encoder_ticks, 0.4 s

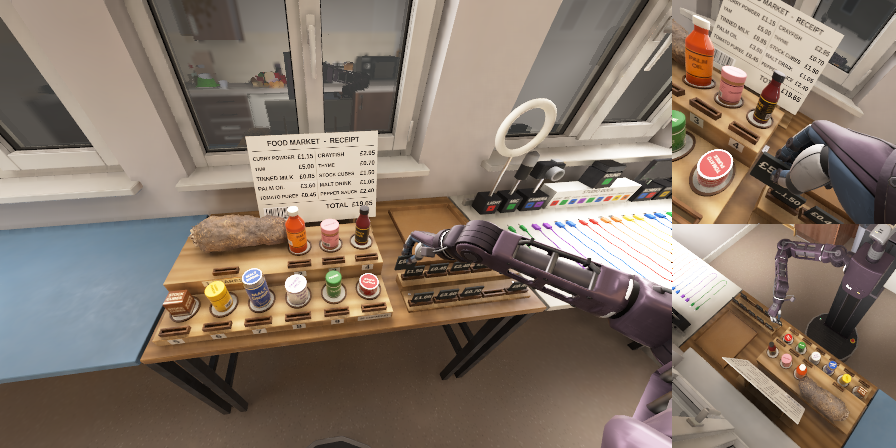R joints 58 74 -67 117 58 -49 54, 492 -249 164, 7 25 -96, 100 0 7, 0, tips 12 32 104, 20 45 106, 4 45 105, -8 36 47, -18 35 43. Torso joints 681. Base. Head -8 40. Camera 134 -14 611, 75 -10 -65, -13 -99 0
2712,2895,1290,3376,2708,1494,2664,0,12,32,104,20,45,106,4,45,105,-8,36,47,-18,35,43,681,0,0,2048,1962,2508

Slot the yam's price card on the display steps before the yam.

2745,2711,1281,3410,2576,1341,2838,0,15,47,98,18,37,103,5,39,102,-8,36,48,-18,35,43,681,0,0,2048,1962,2509
